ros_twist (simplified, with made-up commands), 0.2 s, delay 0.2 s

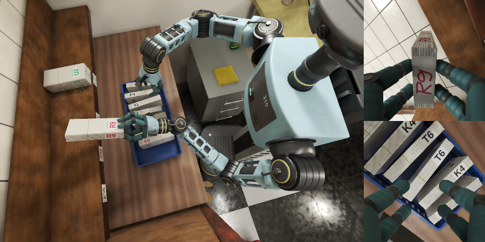R 534 -130 201, 25 10 -96, 85 -49 17, 35, tips 19 -25 131, 19 26 131, -19 26 131, -19 -26 131. L 599 83 282, 92 16 36, 21 58 -79, 20, tips 19 18 130, 19 -19 131, -19 -19 131, -19 18 130. Base. Camera 374 262 857, 1 -34 -94, -100 -1 0

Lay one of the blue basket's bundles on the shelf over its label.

right_twist: {linear: {x: 0.052, y: 0.017, z: -0.090}, angular: {x: 0.09, y: 0.22, z: -0.76}}
right_gripper: {position: 0.035}
right_thumb: {thumb_x: 0.000, thumb_y: 0.000, thumb_z: 0.000}
right_index: {index_x: 0.000, index_y: 0.000, index_z: 0.000}
right_middle: {middle_x: 0.000, middle_y: 0.000, middle_z: 0.000}
right_ring: {ring_x: 0.000, ring_y: 0.000, ring_z: 0.000}
left_twist: {linear: {x: 0.117, y: 0.091, z: -0.084}, angular: {x: -0.77, y: 0.25, z: -0.05}}
left_gripper: {position: 0.005}
left_thumb: {thumb_x: 0.000, thumb_y: 0.000, thumb_z: 0.000}
left_index: {index_x: 0.000, index_y: 0.000, index_z: 0.000}
left_middle: {middle_x: 0.000, middle_y: 0.000, middle_z: 0.000}
left_ring: {ring_x: 0.000, ring_y: 0.000, ring_z: 0.000}
cmd_vel: {linear: {x: 0.000, y: 0.000}, angular: {z: 0.00}}
